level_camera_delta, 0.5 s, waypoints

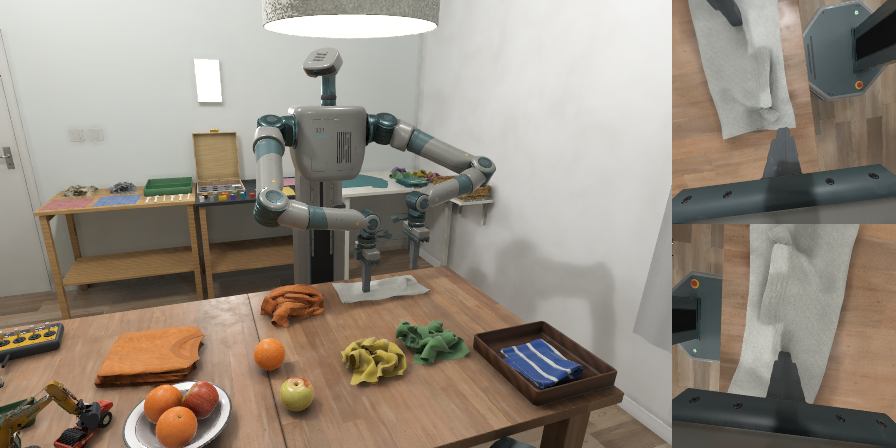R 112 698 1353, 0 100 0, 30 0 -96, 0. L 303 659 1470, 0 100 0, -29 0 96, 0. Base. Camera 712, 0 32 95, 100 0 0

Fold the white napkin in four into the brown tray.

R500501499 L495504489500499499542 B500500500
